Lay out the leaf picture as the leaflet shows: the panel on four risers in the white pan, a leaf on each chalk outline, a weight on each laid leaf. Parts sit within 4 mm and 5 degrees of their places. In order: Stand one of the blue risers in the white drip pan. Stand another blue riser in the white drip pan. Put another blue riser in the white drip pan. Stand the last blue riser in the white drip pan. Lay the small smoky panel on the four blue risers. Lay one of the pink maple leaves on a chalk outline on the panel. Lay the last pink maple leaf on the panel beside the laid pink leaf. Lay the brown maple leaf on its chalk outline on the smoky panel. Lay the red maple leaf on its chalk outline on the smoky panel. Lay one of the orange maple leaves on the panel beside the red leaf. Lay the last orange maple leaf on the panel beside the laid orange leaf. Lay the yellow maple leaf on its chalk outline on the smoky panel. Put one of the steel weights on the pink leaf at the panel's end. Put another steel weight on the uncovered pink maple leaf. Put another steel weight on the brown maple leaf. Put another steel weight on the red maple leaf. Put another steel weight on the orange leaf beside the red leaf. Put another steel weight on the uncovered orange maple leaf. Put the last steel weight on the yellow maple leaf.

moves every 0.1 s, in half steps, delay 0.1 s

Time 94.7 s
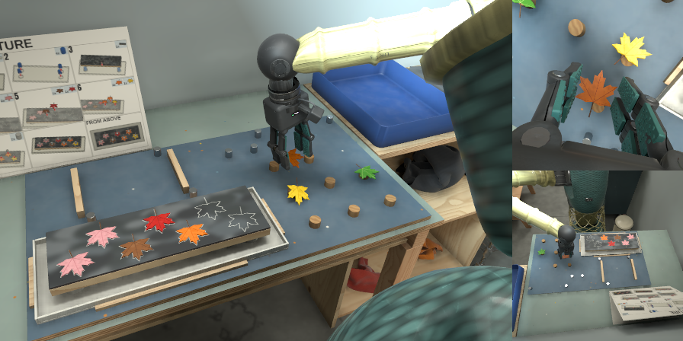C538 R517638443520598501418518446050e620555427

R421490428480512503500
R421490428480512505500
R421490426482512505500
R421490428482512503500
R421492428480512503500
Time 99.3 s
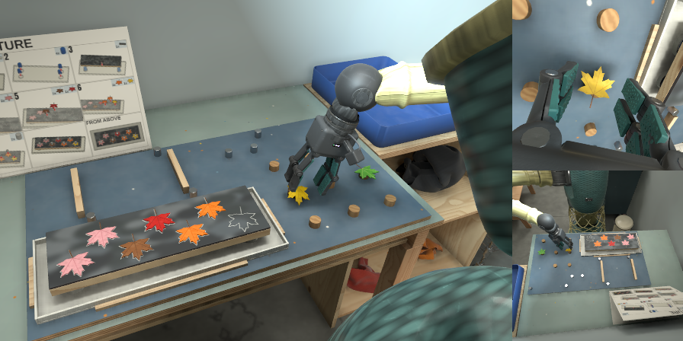C538 R529646430472596498406472479060e663575415

R492522499
R496514499
hold
R500500498
R500500498500500498485
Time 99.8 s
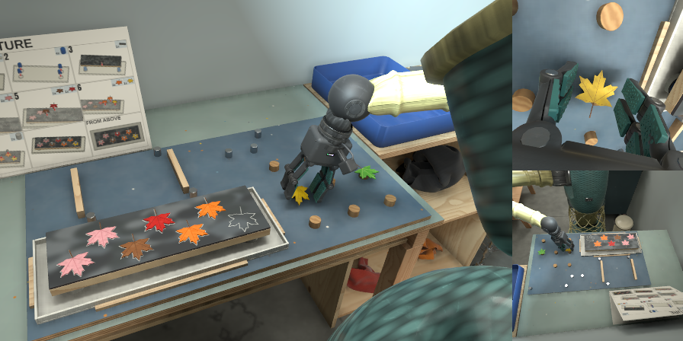C538 R528651430472596499406473479060e661575416

hold
R498500500500500500500
hold
hold
R500498498500500500494
hold
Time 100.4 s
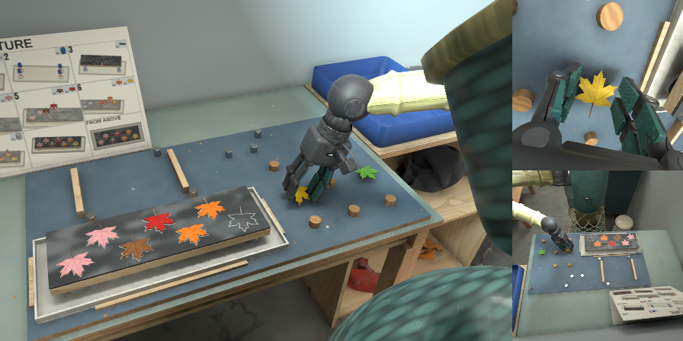C538 R528651429473596499406473479050e661575416

hold
hold
R500484500
R495468497
R475458477493500493500
R449456455486500486500
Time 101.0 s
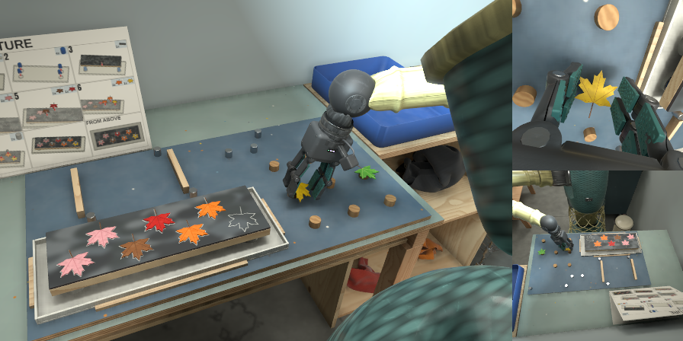C538 R527646428473596498406473480050e658571417

R431462441483500480500
R424466432481502478500
R421468428479502481500
R421470428479502481500
R426476434479502481500
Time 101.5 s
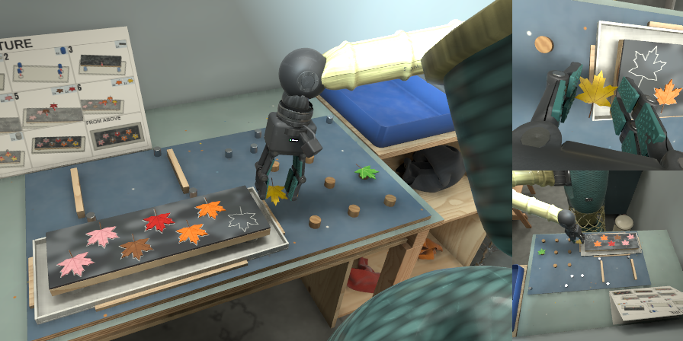C538 R507636411491598482402488484050e627555425

R433486441481500482500
R458506462486500490500
R484524484
R497518496
R500506500
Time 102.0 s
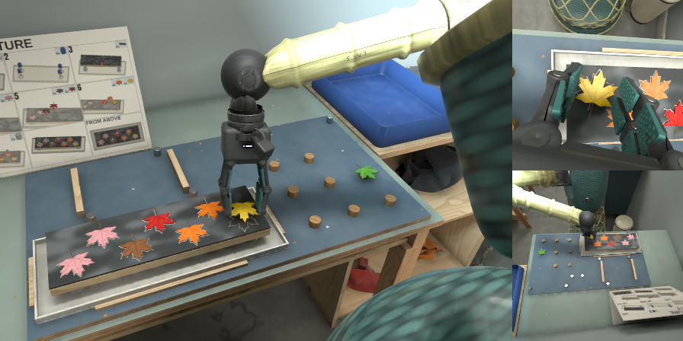C538 R495636400501596470401497485050e611554428

hold
hold
R500508500502500498500
R500516498504500497500
R500518498504500497500
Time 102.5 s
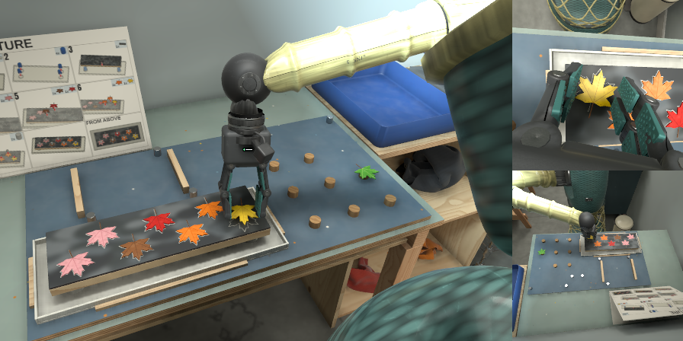C538 R495638400502596471401498485050e610554428

R500516500502500500510
hold
hold
hold
R500500498
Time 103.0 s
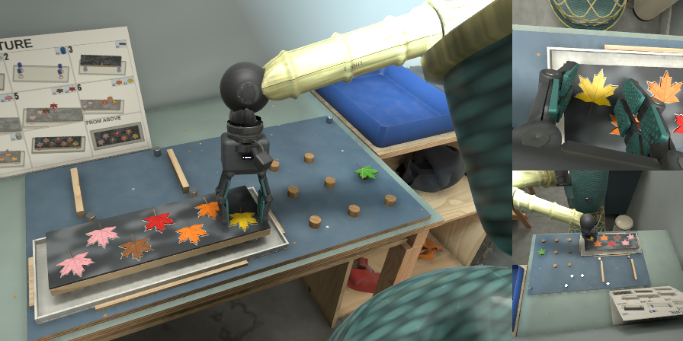C538 R495640400502596472401498485060e610554429

hold
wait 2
R498486500
R492474501504498499500
R464470503512496502500
R434476505521494505474
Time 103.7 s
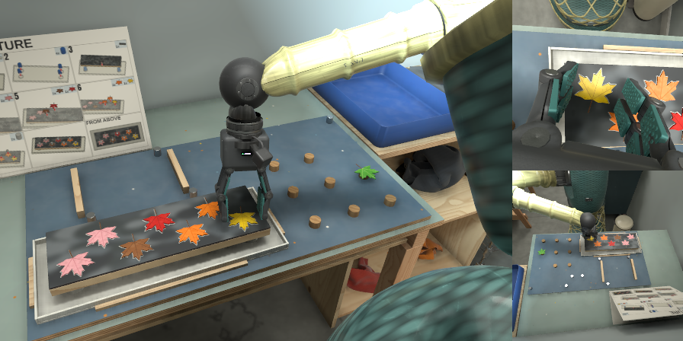C538 R494637401502597475401498484060e607551428

R411490511527494506500
R401500512531492508500
R397504513534492509500
R394506511536492509500
R394504511536490509500
